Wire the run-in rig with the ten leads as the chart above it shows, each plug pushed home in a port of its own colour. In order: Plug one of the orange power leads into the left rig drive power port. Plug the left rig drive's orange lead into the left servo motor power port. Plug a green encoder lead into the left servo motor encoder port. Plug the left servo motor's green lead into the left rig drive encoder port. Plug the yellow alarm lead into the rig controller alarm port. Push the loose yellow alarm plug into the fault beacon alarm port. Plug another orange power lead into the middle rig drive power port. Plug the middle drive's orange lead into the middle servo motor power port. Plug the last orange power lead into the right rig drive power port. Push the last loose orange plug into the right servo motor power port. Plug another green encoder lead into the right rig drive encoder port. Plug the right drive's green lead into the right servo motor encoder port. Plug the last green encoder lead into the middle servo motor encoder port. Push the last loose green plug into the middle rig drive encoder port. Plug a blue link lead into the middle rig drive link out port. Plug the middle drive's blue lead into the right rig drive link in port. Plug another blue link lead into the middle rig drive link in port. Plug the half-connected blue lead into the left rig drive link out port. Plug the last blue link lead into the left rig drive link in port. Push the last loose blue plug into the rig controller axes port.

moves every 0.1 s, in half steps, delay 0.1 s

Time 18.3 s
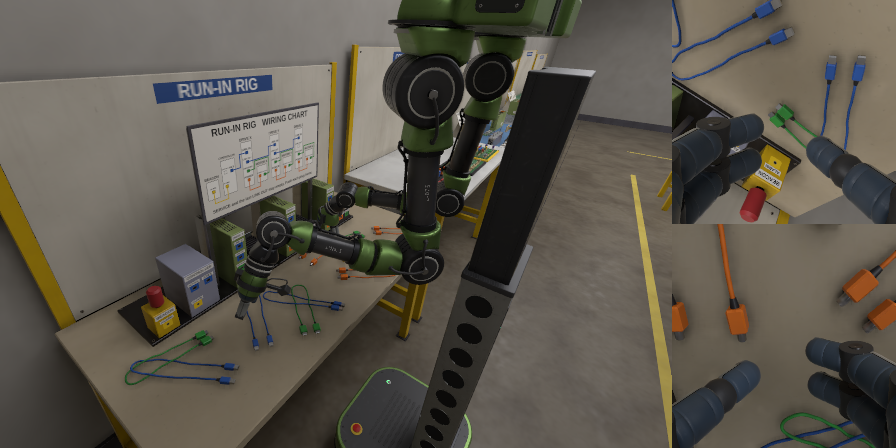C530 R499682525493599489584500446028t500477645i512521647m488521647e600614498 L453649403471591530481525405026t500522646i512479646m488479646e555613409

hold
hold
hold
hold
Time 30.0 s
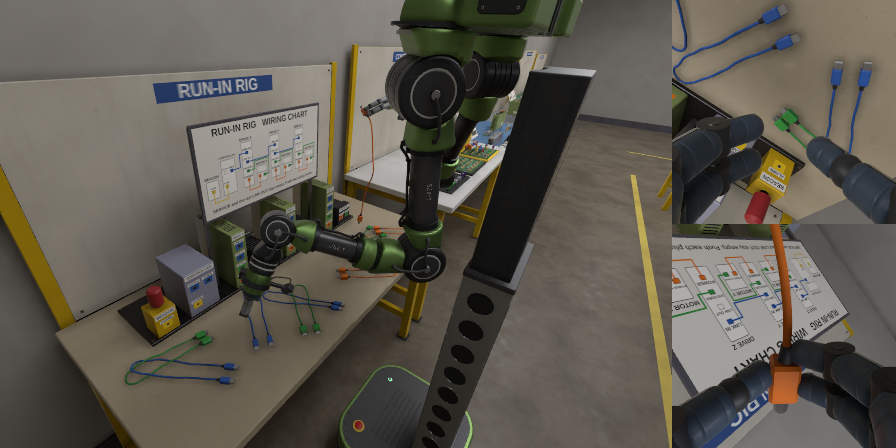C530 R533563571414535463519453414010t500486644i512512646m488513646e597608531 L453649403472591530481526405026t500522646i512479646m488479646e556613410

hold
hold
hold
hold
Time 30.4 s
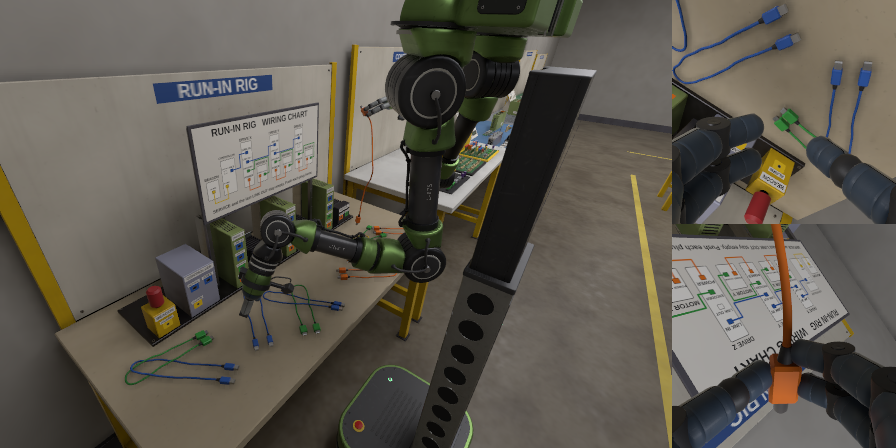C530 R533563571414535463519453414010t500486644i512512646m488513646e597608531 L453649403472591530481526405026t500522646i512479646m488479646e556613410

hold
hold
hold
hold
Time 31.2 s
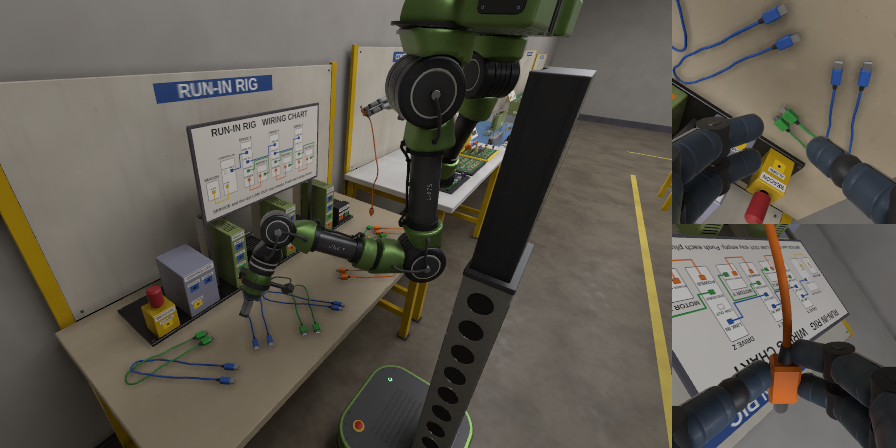C530 R533563571414535463519453414010t500486644i512512646m488513646e597608531 L453649403472591530481526405026t500522646i512479646m488479646e556613410

hold
hold
hold
hold
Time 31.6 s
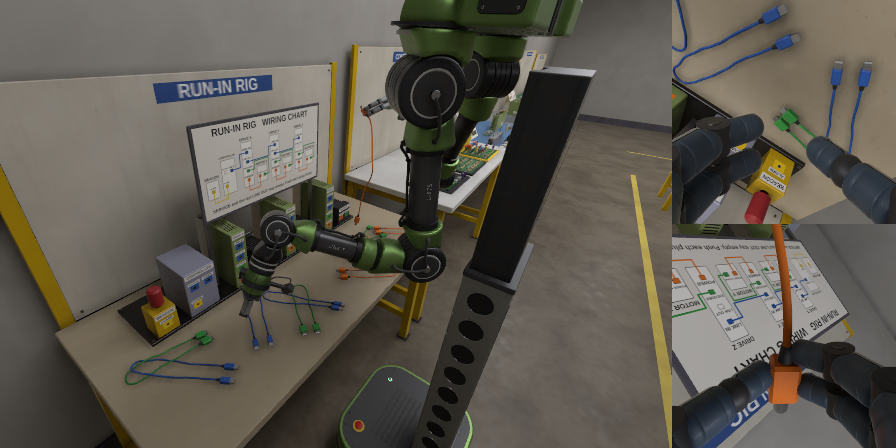C530 R533563571414535463519453414010t500486644i512512646m488513646e597608531 L453649403472591530481526405026t500522646i512479646m488479646e556613410

hold
hold
hold
hold
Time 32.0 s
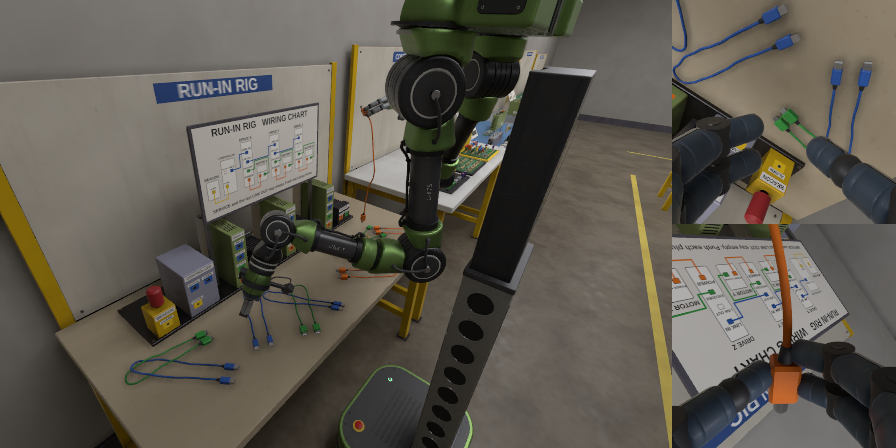C530 R533563571414535463519453414010t500486644i512512646m488513646e597608531 L453649403472591530481526405026t500522646i512479646m488479646e556613410

hold
hold
hold
hold
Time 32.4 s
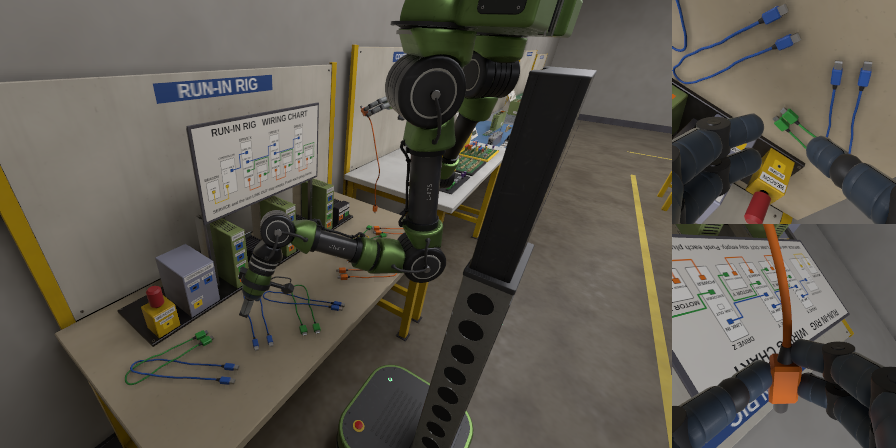C530 R533563571414535463519453414010t500486644i512512646m488513646e597608531 L453649403472591530481526405026t500522646i512479646m488479646e556613410

hold
hold
hold
hold
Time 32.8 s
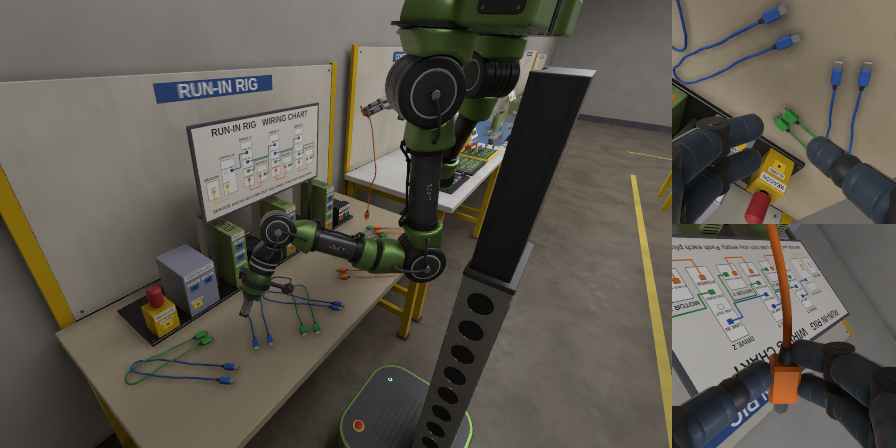C530 R533563571414535463519453414010t500486644i512512646m488513646e597608531 L453649403472591530481526405026t500522646i512479646m488479646e556613410

hold
hold
hold
hold
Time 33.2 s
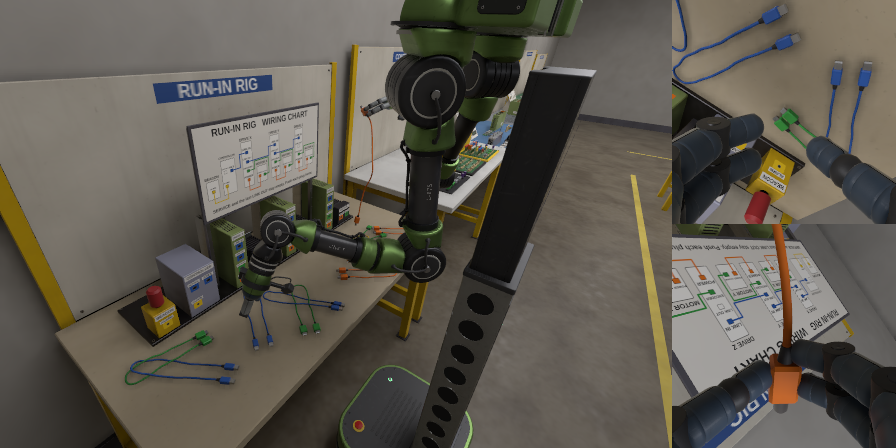C530 R533563571414535463519453414010t500486644i512512646m488513646e597608531 L453649403472591530481526405026t500522646i512479646m488479646e556613410

hold
hold
hold
hold
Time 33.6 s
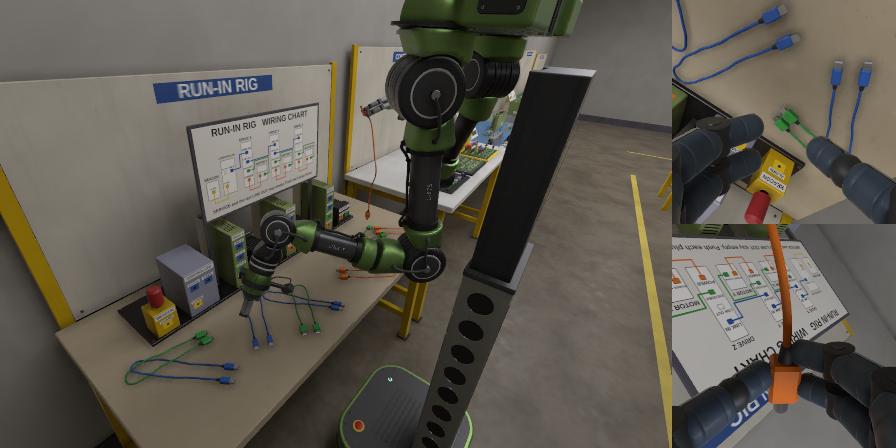C530 R533563571414535463519453414010t500486644i512512646m488513646e597608531 L453649403472591530481526405026t500522646i512479646m488479646e556613410

hold
hold
hold
hold
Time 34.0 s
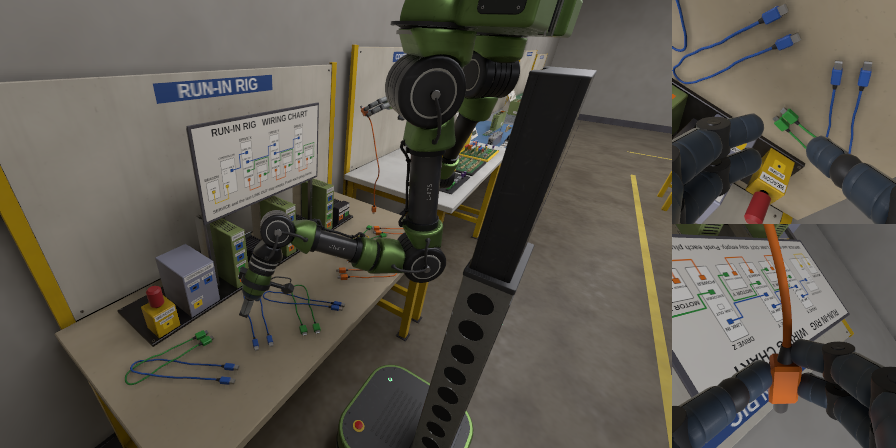C530 R533563571414535463519453414010t500486644i512512646m488513646e597608531 L453649403472591530481526405026t500522646i512479646m488479646e556613410

hold
hold
hold
hold
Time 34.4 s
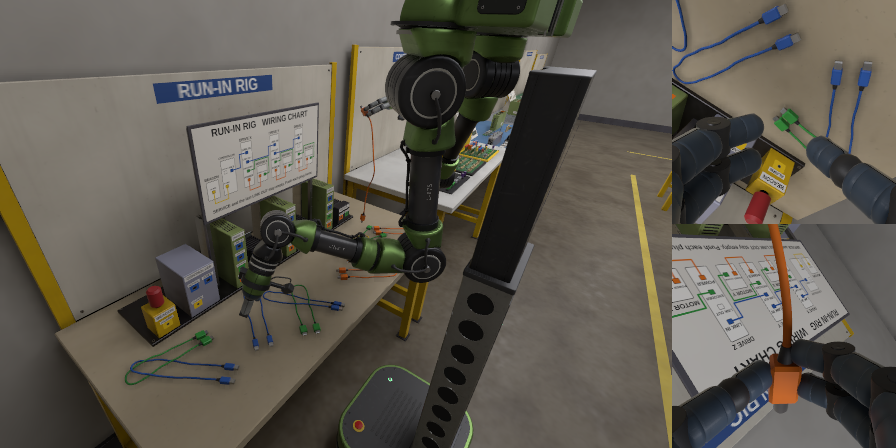C530 R533563571414535463519453414010t500486644i512512646m488513646e597608531 L453649403472591530481526405026t500522646i512479646m488479646e556613410

hold
hold
hold
hold
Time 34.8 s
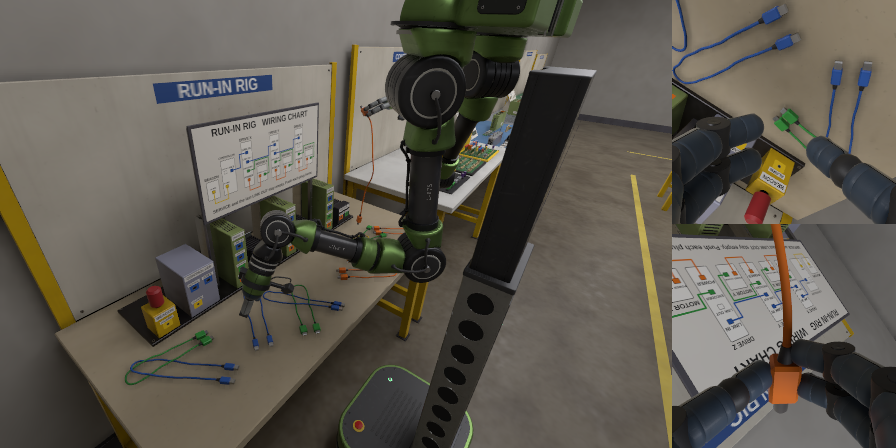C530 R533563571414535463519453414010t500486644i512512646m488513646e597608531 L453649403472591530481526405026t500522646i512479646m488479646e556613410

hold
hold
hold
hold
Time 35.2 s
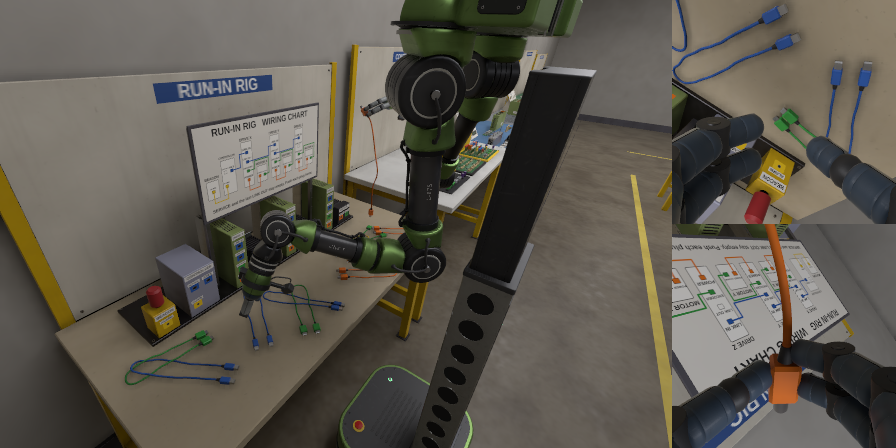C530 R533563571414535463519453414010t500486644i512512646m488513646e597608531 L453649403472591530481526405026t500522646i512479646m488479646e556613410

hold
hold
hold
hold
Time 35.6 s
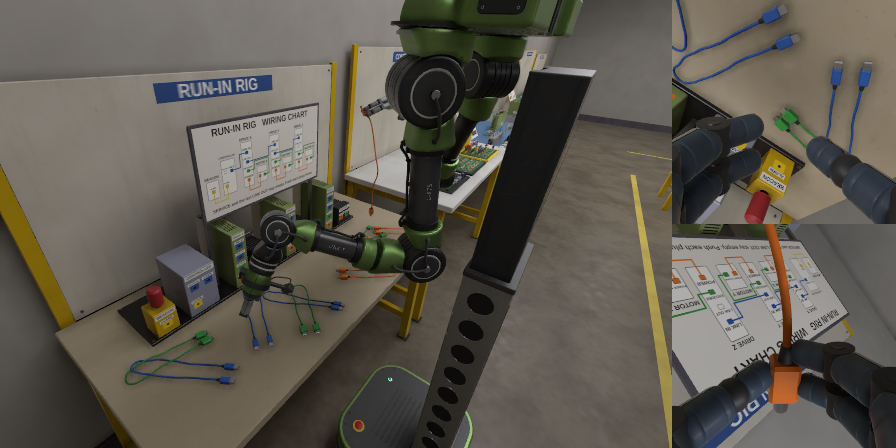C530 R533563571414535463519453414010t500486644i512512646m488513646e597608531 L453649403472591530481526405026t500522646i512479646m488479646e556613410

hold
hold
hold
hold
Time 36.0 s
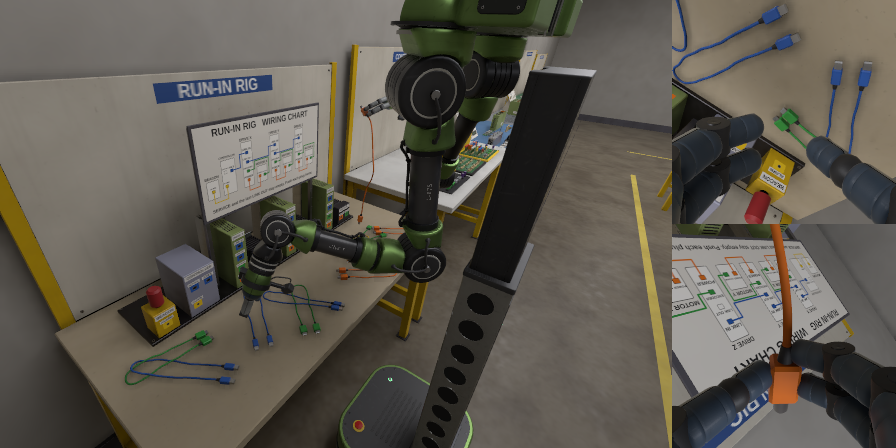C530 R533563571414535463519453414010t500486644i512512646m488513646e597608531 L453649403472591530481526405026t500522646i512479646m488479646e556613410

hold
hold
hold
hold
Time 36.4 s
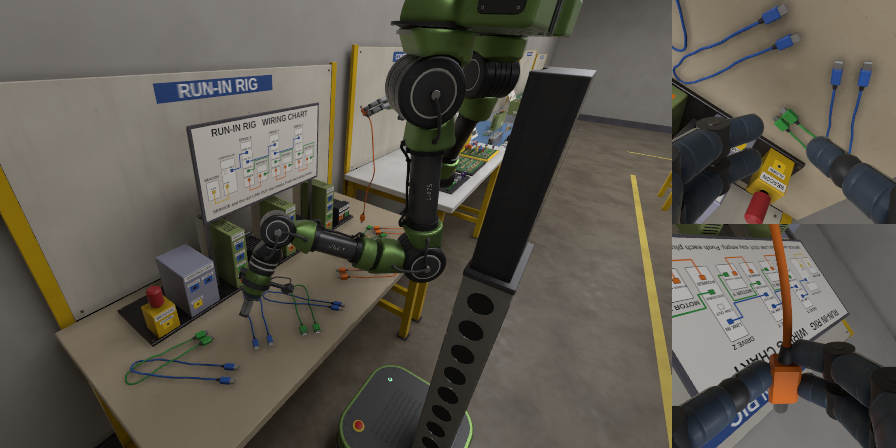C530 R533563571414535463519453414010t500486644i512512646m488513646e597608531 L453649403472591530481526405026t500522646i512479646m488479646e556613410

hold
hold
hold
hold
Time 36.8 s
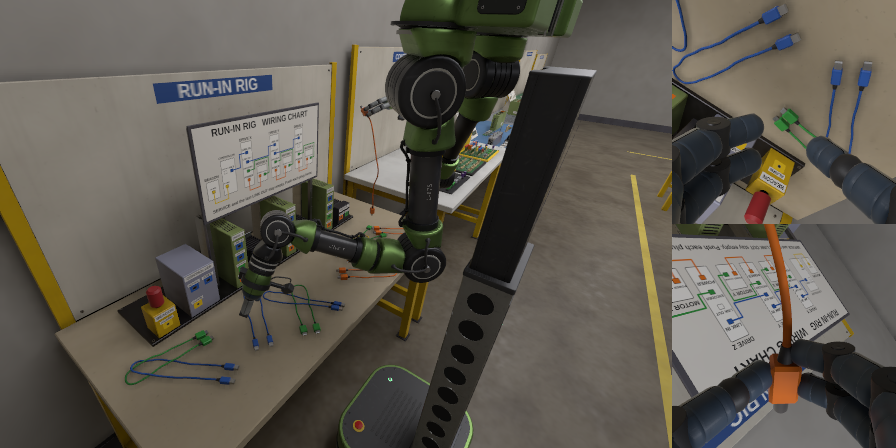C530 R533563571414535463519453414010t500486644i512512646m488513646e597608531 L453649403472591530481526405026t500522646i512479646m488479646e556613410

hold
hold
hold
hold
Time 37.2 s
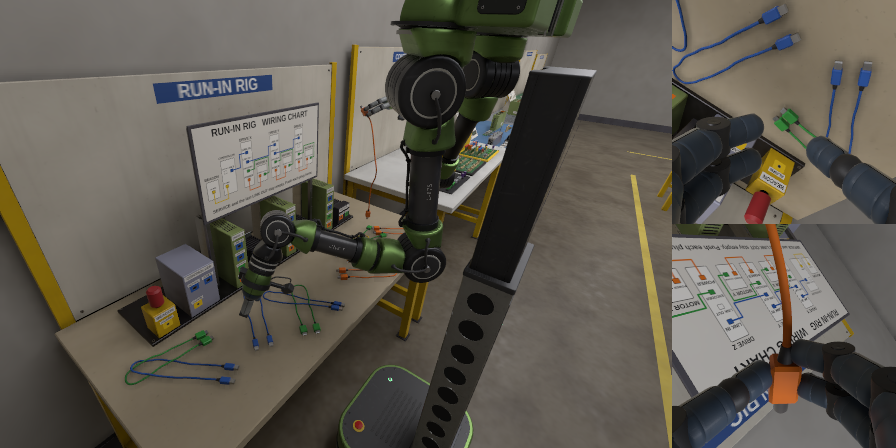C530 R533563571414535463519453414010t500486644i512512646m488513646e597608531 L453649403472591530481526405026t500522646i512479646m488479646e556613410

hold
hold
hold
hold
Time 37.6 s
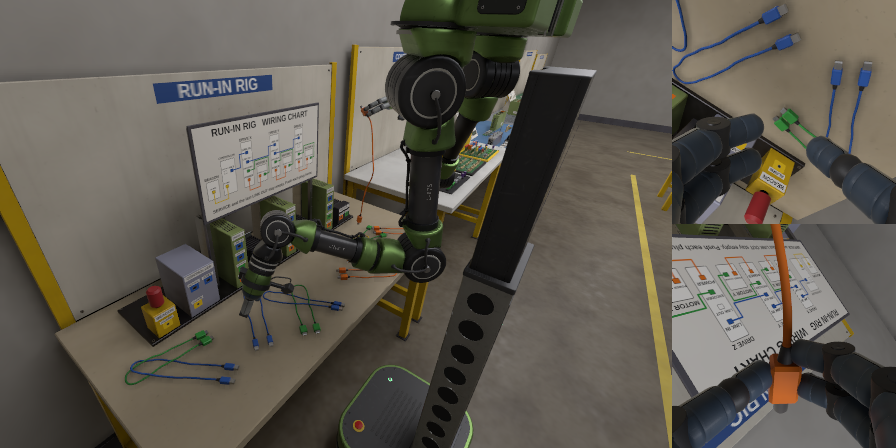C530 R533563571414535463519453414010t500486644i512512646m488513646e597608531 L453649403472591530481526405026t500522646i512479646m488479646e556613410

hold
hold
hold
hold
